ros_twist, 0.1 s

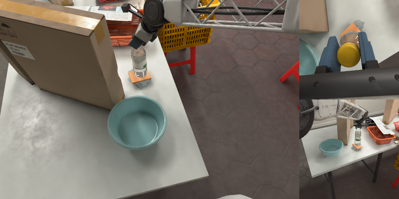R 1225 -166 996, 55 14 -82, 25 -97 0, 31. Camera 831 368 1597, 30 -45 -84, -87 -49 -4

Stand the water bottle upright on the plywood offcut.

twist: {linear: {x: -0.001, y: 0.003, z: -0.032}, angular: {x: 0.00, y: 0.00, z: 0.00}}
gripper: {position: 0.000}
